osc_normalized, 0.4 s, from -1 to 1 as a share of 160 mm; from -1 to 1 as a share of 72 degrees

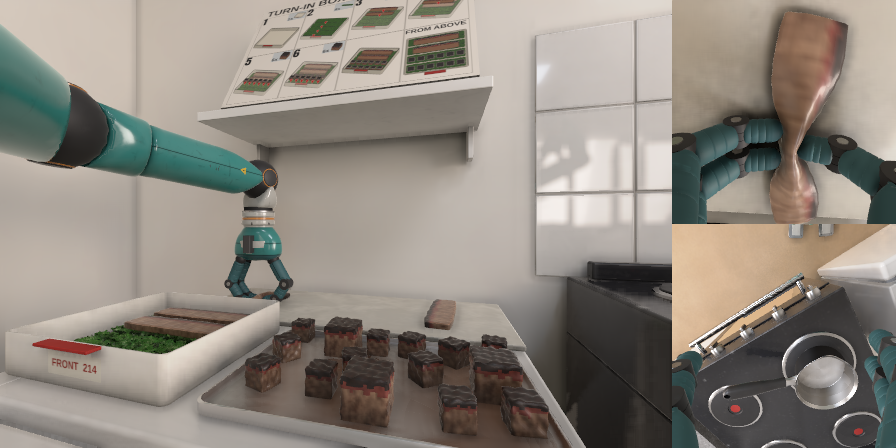R 389 -205 1168, 0 0 -100, 0 100 0, 126, tips 0 -75 146, 12 74 147, -12 74 147. L 486 605 856, 0 0 -100, 49 -87 0, 9, tips 0 16 128, 12 -9 129, -12 -9 129. Base. Head 46 0. Camera 161 64 1008, 70 72 0, 72 -70 0

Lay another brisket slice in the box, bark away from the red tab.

[0.000, 0.000, 0.000, 0.000, 0.000, 0.000, -1.00, 0.000, 0.000, 0.000, 0.000, 0.000, 0.000, 0.000, 0.000, 0.000, -0.001, -0.004, 0.188, 0.020, -0.049, 0.014, 0.86, 0.000, 0.000, 0.000, 0.000, 0.000, 0.000, 0.000, 0.000, 0.000, 0.000, 0.000, 0.000, 0.000, 0.000]
